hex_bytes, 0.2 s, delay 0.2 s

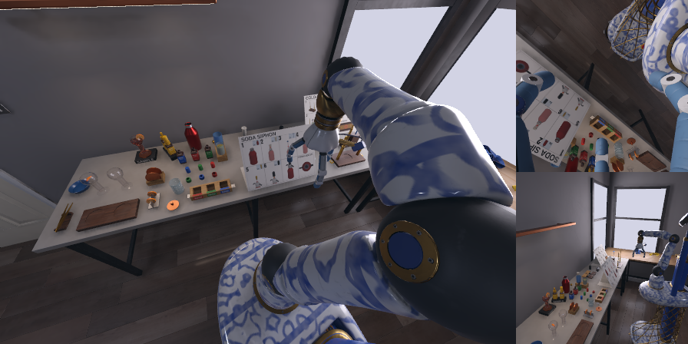R 164 382 365, -1 100 1, -85 0 -53, 120, tips 0 -68 147, 59 34 147, -59 34 147. Base. Camera 788, 0 75 67, 100 0 0

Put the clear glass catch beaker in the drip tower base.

6349A59237F67DB8005C88008458007B57CC7FF8557CC7FF800800800
